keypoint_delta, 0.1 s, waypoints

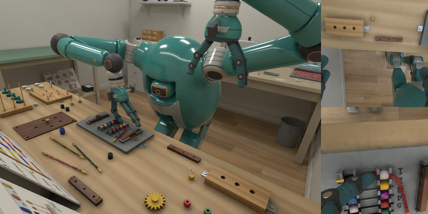R -139 400 720, 11 99 -8, 78 -14 -60, 84, tips 0 -8 143, 12 82 143, -12 104 128. L 154 140 526, 0 100 0, -80 0 60, 126, tips 0 75 145, 12 -74 147, -12 -74 147. Base. Camera 434, 2 42 91, 100 -4 0

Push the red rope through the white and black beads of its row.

R496500503494500504501500498t500499499i500499500m500499500 L500500500 B500500500
